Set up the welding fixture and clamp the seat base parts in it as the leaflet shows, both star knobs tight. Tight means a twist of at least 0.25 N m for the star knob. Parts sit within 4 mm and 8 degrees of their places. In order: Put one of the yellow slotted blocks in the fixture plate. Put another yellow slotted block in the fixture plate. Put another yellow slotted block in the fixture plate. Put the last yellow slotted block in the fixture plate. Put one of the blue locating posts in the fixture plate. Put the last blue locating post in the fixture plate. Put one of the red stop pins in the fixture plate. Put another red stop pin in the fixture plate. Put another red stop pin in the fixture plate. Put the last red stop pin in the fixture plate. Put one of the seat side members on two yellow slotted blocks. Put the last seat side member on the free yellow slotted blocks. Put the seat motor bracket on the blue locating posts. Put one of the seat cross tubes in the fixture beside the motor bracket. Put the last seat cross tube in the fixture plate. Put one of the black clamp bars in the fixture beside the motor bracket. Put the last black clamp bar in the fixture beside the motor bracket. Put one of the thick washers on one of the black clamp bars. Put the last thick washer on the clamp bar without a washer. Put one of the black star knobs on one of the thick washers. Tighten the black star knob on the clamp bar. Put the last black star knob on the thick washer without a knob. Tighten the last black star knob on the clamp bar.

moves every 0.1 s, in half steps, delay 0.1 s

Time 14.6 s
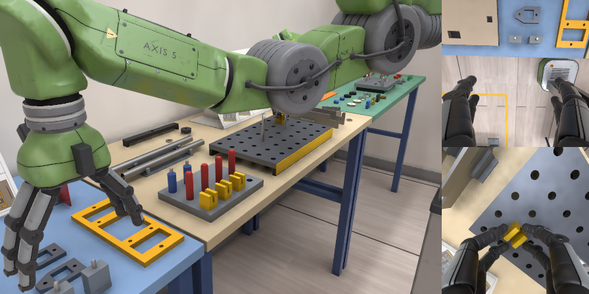C522 R551595563500600501512501401022t519481646i518519646m482519646r482481646e589532495 L450568338500600500563500577126t518574647i518426647m482426647r482574647e517525371

R497426492
R488418477
R479416460
R466436439
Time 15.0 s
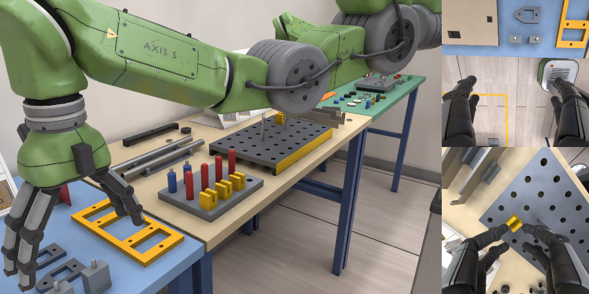C522 R550580560500600502512502401022t519481646i518519646m482519646r482481646e589527493 L450568338500600500563500577126t518574647i518426647m482426647r482574647e517525371

R456460423
R450484416
R448502411
R449514409
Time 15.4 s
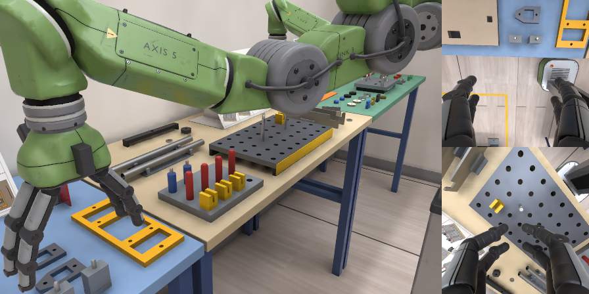C522 R541570545500600502512502401022t519481646i518519646m482519646r482481646e588525485 L450568338500600500563500577126t518574647i518426647m482426647r482574647e517525371

R450516410497502501500
R455518410
R458518409
R458516407497500501500
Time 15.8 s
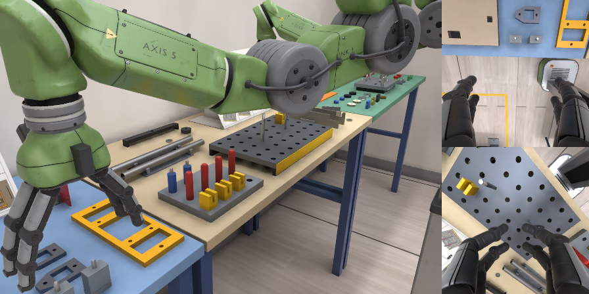C522 R529573525500600502511502401022t519481646i518519646m482519646r482481646e588528477 L450568338500600500563500577126t518574647i518426647m482426647r482574647e517525371

R460516408
R461516406
R466516406
R468516405
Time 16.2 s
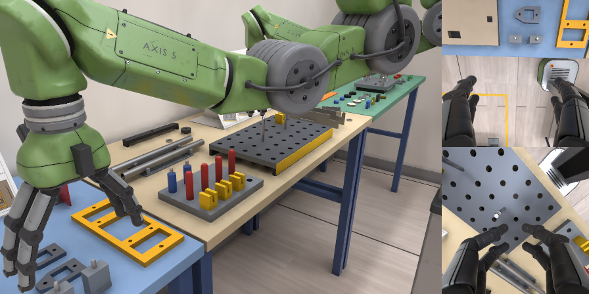C522 R521577507500600502511502401022t519481646i518519646m482519646r482481646e588532471 L450568338500600500563500577126t518574647i518426647m482426647r482574647e517525371

R471514404497500501500
R473514403
R476516402
R476516402
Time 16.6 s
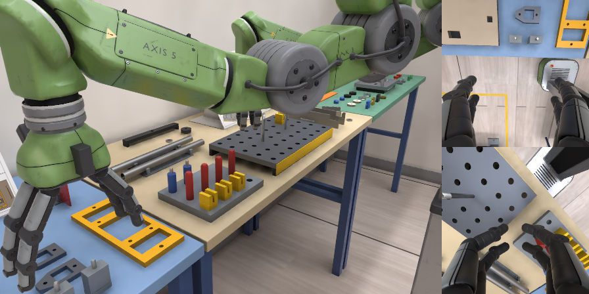C522 R513581483500600501511501401022t519481646i518519646m482519646r482481646e587535466 L450568338500600500563500577126t518574647i518426647m482426647r482574647e517525371

R476514402497502501500
R478516402
R481518406
R485526421
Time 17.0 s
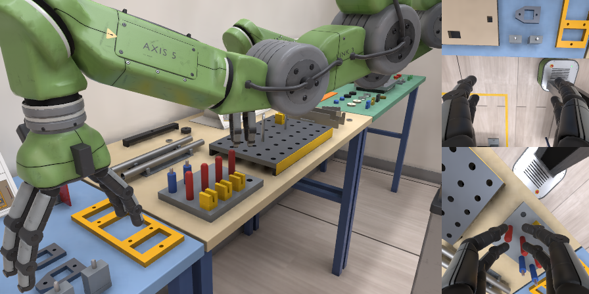C522 R508584460501600501510501400022t519481646i518519646m482519646r482481646e583537461 L450568338500600500563500577126t518574647i518426647m482426647r482574647e517525371

R489536440
R495538467
R499532488
R501522498
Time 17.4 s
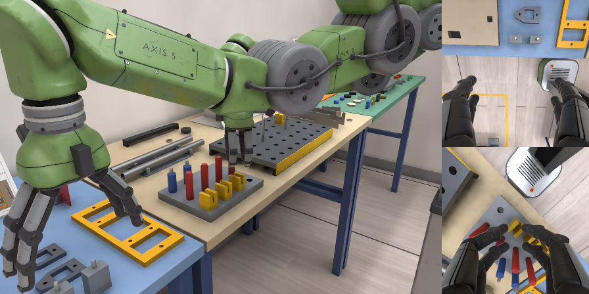C522 R505592447501600501510501400022t519481646i518519646m482519646r482481646e580540458 L450568338500600500563500577126t518574647i518426647m482426647r482574647e517525371

R502512501
hold
R504500502
hold
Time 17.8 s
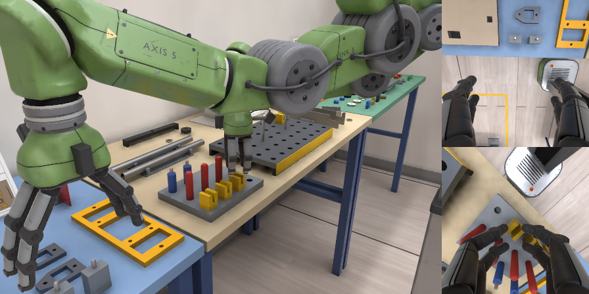C522 R504595446500600500510500400022t519481646i518519646m482519646r482481646e580541458 L450568338500600500563500577126t518574647i518426647m482426647r482574647e517525371

hold
R502508501
R502516501
R502520501
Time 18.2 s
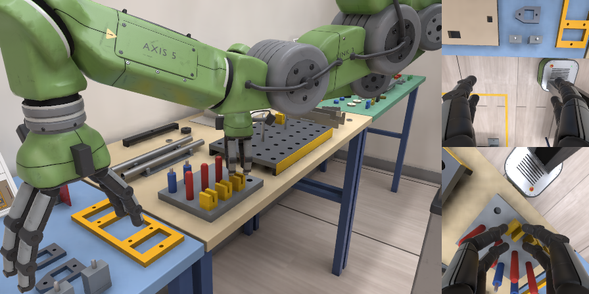C522 R504597447500600500510500400022t519481646i518519646m482519646r482481646e580542458 L450568338500600500563500577126t518574647i518426647m482426647r482574647e517525371

R504520502
R504518502
R502516501
hold
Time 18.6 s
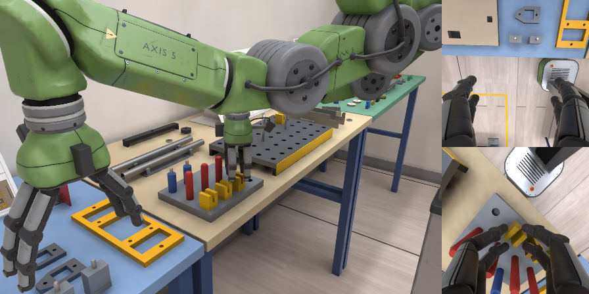C522 R504601447500600500510500400022t519481646i518519646m482519646r482481646e581543458 L450568338500600500563500577126t518574647i518426647m482426647r482574647e517525371

hold
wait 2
Rt500505500i500496500m500496500r500504500
R504500500
Rr500504500
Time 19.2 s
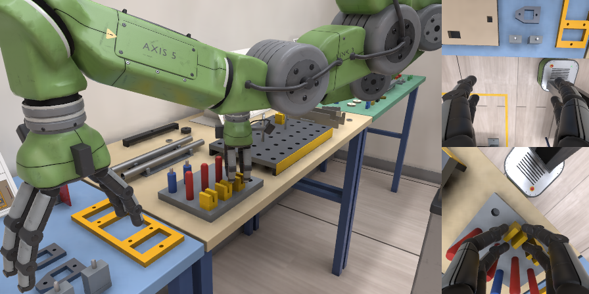C522 R504602447500600500510500400018t519484646i518517646m482518646r482482646e581543458 L450568338500600500563500577126t518574647i518426647m482426647r482574647e517525371

Rt500505500i500496500m500496500r500504500
Ri500496500r500504500
Rt500505500i500496500m500496500r500504500
Rt499500500i500496500m500496500r500504500
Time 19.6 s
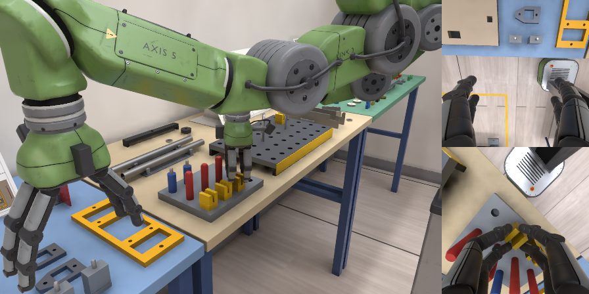C522 R505602447500600500510500400008t519489647i518513647m482514646r482487647e581544458 L450568338500600500563500577126t518574647i518426647m482426647r482574647e517525371

Rt500502499i500497499m500497499r500503499
Rt500508496i500488495m500489495r500512495
Rt500515493i500481491m500482491r500519491
Rt500511495i500485493m500486494r500515493
R502498501
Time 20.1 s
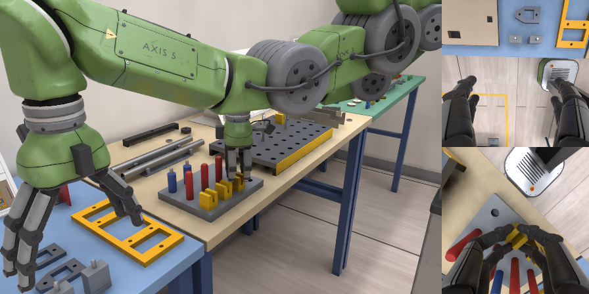C522 R505602447500600500510500400004t519491646i518511646m482512645r482490646e581544458 L450568338500600500563500577126t518574647i518426647m482426647r482574647e517525371

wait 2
R503486499
R503472499
R502468501
R505468502
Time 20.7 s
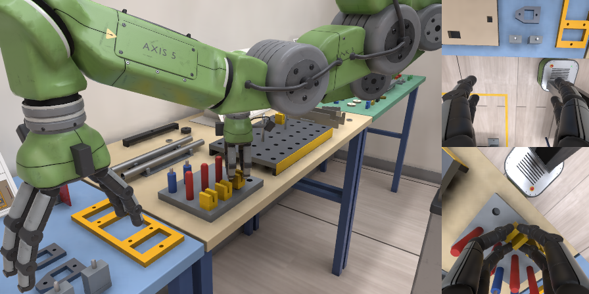C522 R504599447500600500510500400004t519491646i518511646m482512645r482490646e581543458 L450568338500600500563500577126t518574647i518426647m482426647r482574647e517525371

R513464510
R527466523
R547476547t499511495i500484492m500485493r500516492
R562486567t499512494i500482491m500482492r500518491
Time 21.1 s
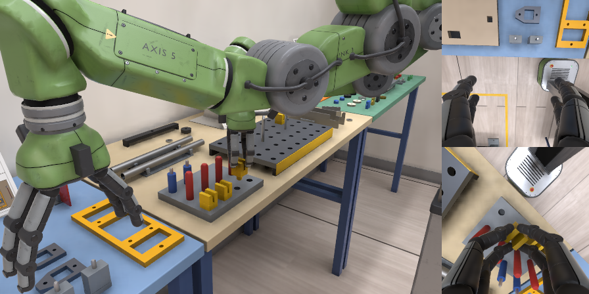C522 R507592449500600500510500400004t519491646i518511646m482512645r482490646e583541459 L450568338500600500563500577126t518574647i518426647m482426647r482574647e517525371

R567492580t499514494i500480490m500480491r500520490
R565492586
R556492591m500481491
R546494593
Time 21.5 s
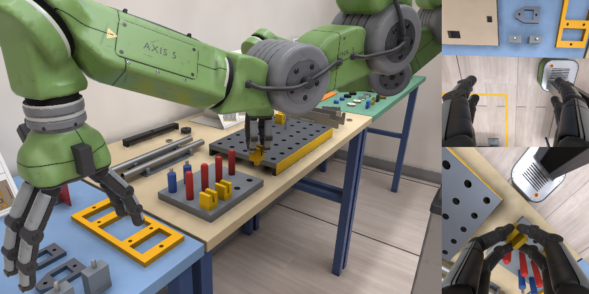C522 R520589466499600499510500400003t519492646i518510645m482511645r482490645e596542462 L450568338500600500563500577126t518574647i518426647m482426647r482574647e517525371

R540494597
R534492596
R526494588
R520500577
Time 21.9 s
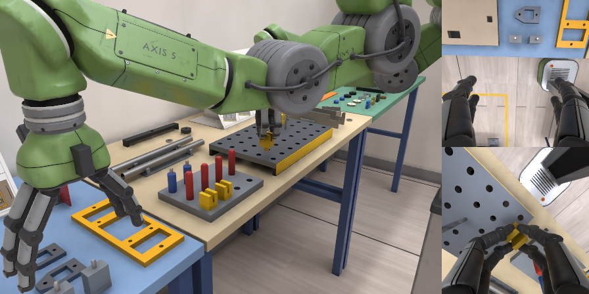C522 R528588487500600499510499400003t519492646i518510645m482511645r482490645e601540464 L450568338500600500563500577126t518574647i518426647m482426647r482574647e516525371

R512510551
R506520525
R503520508t499511494i500483492m500484493r500516492
R504512502t499508496i500486494m500488495r500513494
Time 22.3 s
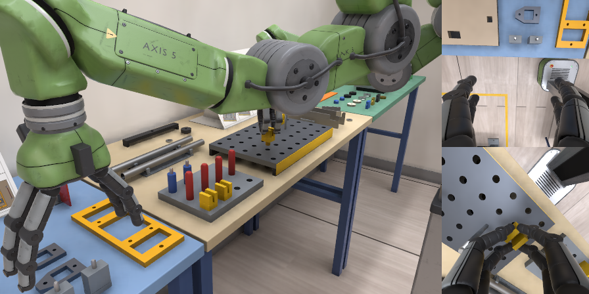C522 R531590498500600499510499400003t519492646i518510645m482511645r482490645e599540466 L450568338500600500563500577126t518574647i518426647m482426647r482574647e517525371

R503504499
hold
hold
hold
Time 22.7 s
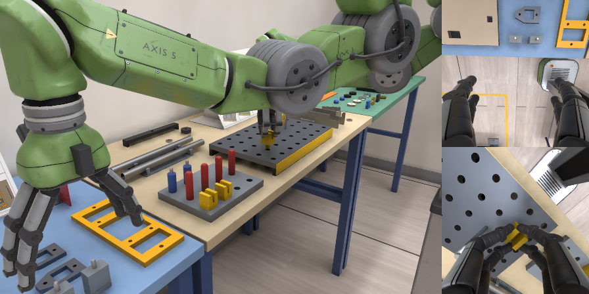C522 R531592498500600500510500400003t519491646i518510646m482511645r482490646e600541466 L450568338500600500563500577126t518574647i518426647m482426647r482574647e517525371

R502504501500498500500
R502510501501496498500
R502514501
R502516501
R502516501
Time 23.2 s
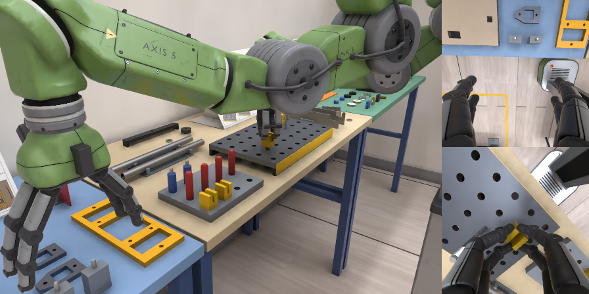C522 R531594499501600500511500401003t519491646i518510646m482511645r482490646e599542466 L450568338500600500563500577126t518574647i518426647m482426647r482574647e517525371

R503514499
R504508500
R504502500499500502500
hold
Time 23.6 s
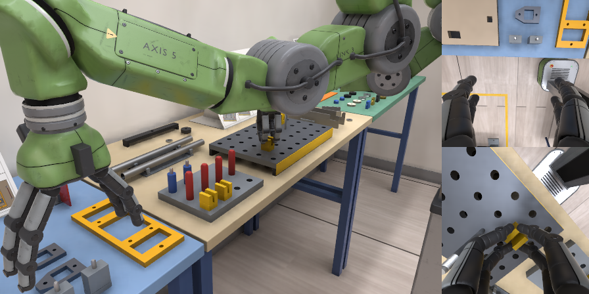C522 R531597499501600500511500401003t519491646i518510646m482511645r482490646e599543466 L450568338500600500563500577126t518574647i518426647m482426647r482574647e517525371

hold
Rt500505498i500493497m500494497r500507497
Rt499500500i500499500m500499500r500501500
Rt500499500i500501500m500501500r500499500
Rt500498500i500501500m500501500r500499500
Rt500498500i500502500m500502500r500498500
Rt500497500i500503500m500503500r500497500
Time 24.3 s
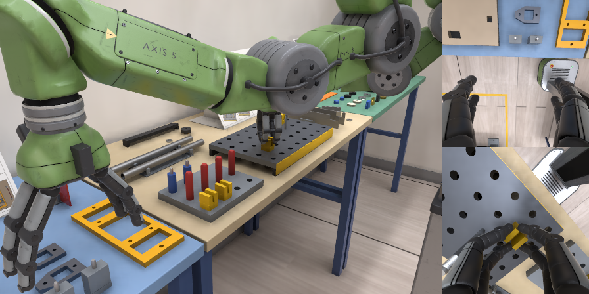C522 R531597499501600500511500401007t519489646i518512646m482513646r482488646e600543465 L450568338500600500563500577126t518574647i518426647m482426647r482574647e517525371

Rt499492500i500507500m500507500r500493500
Rt499492500i500507500m500507500r500493500
Rt499495500i500504500m500504500r500496500
Rt500499500m500501500
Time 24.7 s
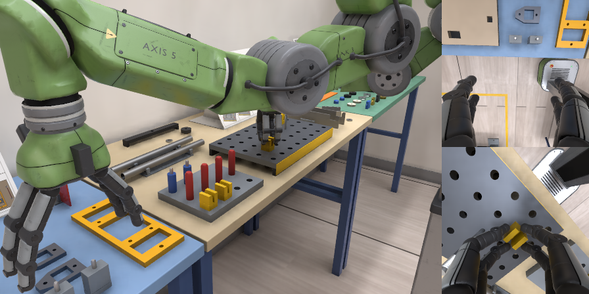C522 R531597499501600500511500401020t518482646i518518646m482518646r482482646e600543465 L450568338500600500563500577126t518574647i518426647m482426647r482574647e517525371

R502498501m500499500
Rm500499500
R503488499m500499500
R503470499m500500501
R501460487
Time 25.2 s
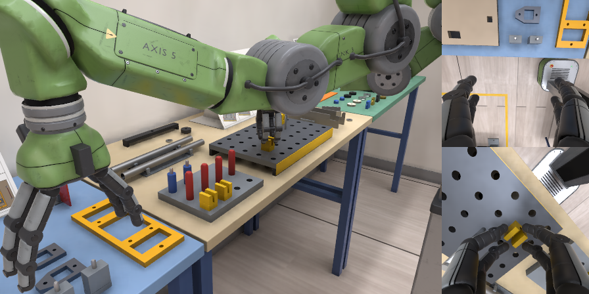C522 R531595499501600500511500401022t518481646i518519646m482519646r482481646e600543466 L450568338500600500563500577126t518574647i518426647m482426647r482574647e517525371

R495460467
R487474441
R476490417
R470500405
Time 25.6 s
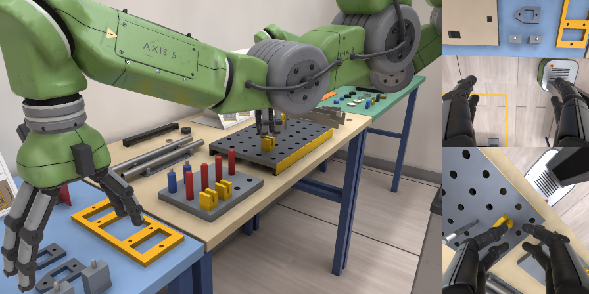C522 R528588489500600501511501401022t518481646i518519646m482519647r482481646e600540465 L450568338500600500563500577126t518574647i518426647m482426647r482574647e517525371

R464504403
R459504405497502501500
R456504408
R452502411
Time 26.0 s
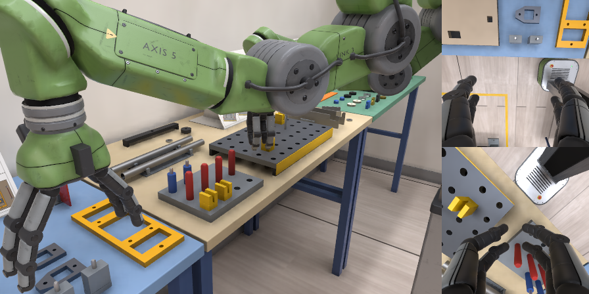C522 R520589468501600501511501401022t518481646i518519646m482519647r482481646e596542463 L450568338500600500563500577126t518574647i518426647m482426647r482574647e517525371

R447502413
R442502415
R438502418
R439502427498502504500
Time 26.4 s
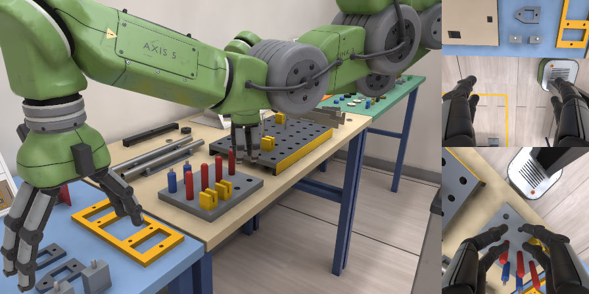C522 R507590449501600501511501401022t518481646i518519646m482519647r482481646e584542459 L450568338500600500563500577126t518574647i518426647m482426647r482574647e517525371

R445504438
R459510455
R478520477
R493522492
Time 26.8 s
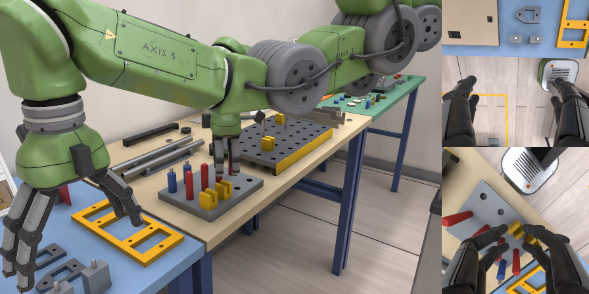C522 R497591437501600501510501400022t518481646i518519646m482519647r482481646e572539453 L449568338500600500563500577126t518574647i518426647m482426647r482574647e517525371

R500516500
R501508503
hold
hold
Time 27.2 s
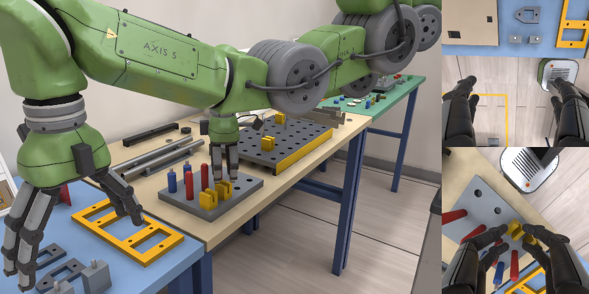C522 R496595436500600500510500400022t518481646i518519646m482519647r482481646e571540453 L450568338500600500563500577126t518574647i518426647m482426647r482574647e517525371

hold
R502508501
R501516503
R503520503
R504518502
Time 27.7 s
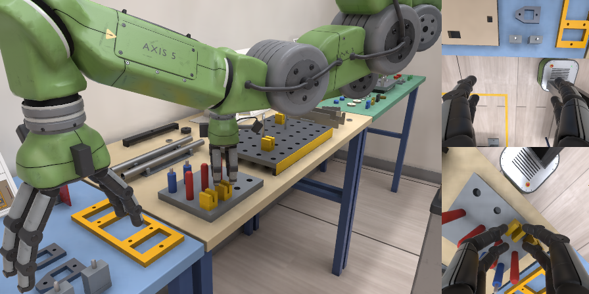C522 R495597436500600500510500400022t518481646i518519646m482519647r482481646e571541453 L450568338500600500563500577126t518574647i518426647m482426647r482574647e517525371

R503518499
R503516499
R503510499
hold
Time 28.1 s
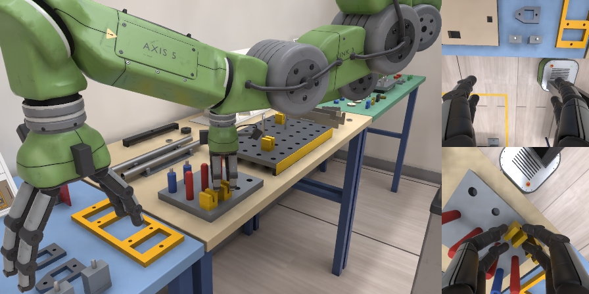C522 R495601436500600500510500400022t518481646i518519646m482519647r482481646e571542453 L450568338500600500563500577126t518574647i518426647m482426647r482574647e517525371

hold
R504498502
Rt500502500i500498500m500497500r500502500
Rt500504500i500496500m500495500r500504500
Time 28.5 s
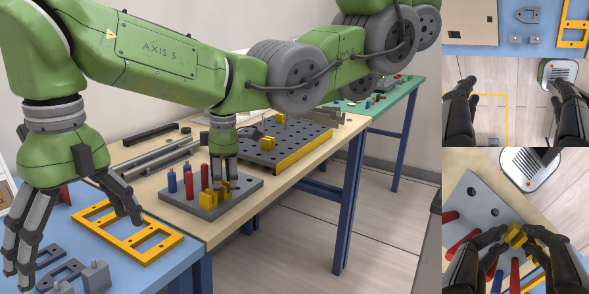C522 R495602436500600500510500400022t518481646i518519646m482519647r482481646e571542453 L450568338500600500563500577126t518574647i518426647m482426647r482574647e517525371

Rt500504500m500495500
Rt500504500i500496500m500495500r500504500
Rt500504500i500496500m500495500r500504500
Rt500504501i500496501m500495500r500504501
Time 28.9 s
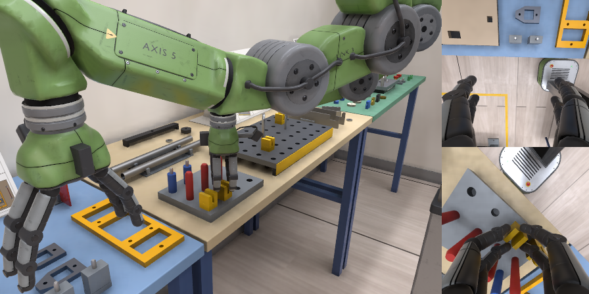C522 R495602436500600500510500400013t518486646i518515646m482514647r482485646e571542453 L450568338500600500563500577126t518574647i518426647m482426647r482574647e517525371

Rt500504500i500496500m500494499r500504500
Rt500499500i500498500m500500499r500505500
Rt500504498i500494498m500494498r500505498
Rt500511495i500486494m500485493r500513494
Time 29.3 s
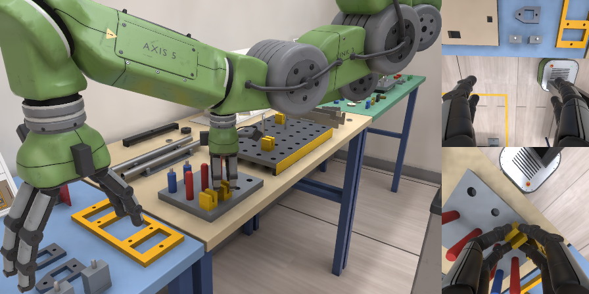C522 R495602436500600500510500400010t518487647i518513647m482512647r482488647e571542453 L450568338500600500563500577126t518574647i518426647m482426647r482574647e517525371

Rt500517492i500478489m500476488r500520489
Ri500478489m500476488r500522489
Ri500478489
Rm500478489r500520490
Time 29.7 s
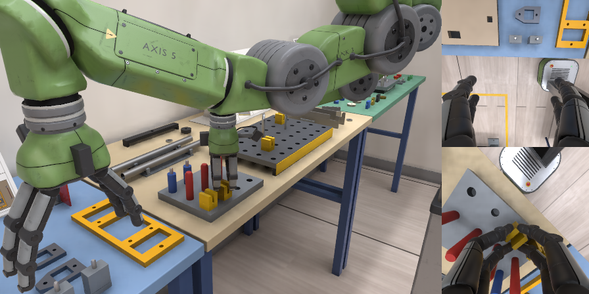C522 R495602436500600500510500400004t519490646i518511646m482509646r482490646e571542453 L450568338500600500563500577126t518574647i518426647m482426647r482574647e517525371

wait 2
R502484501
R502472501
R503468499
R503466499
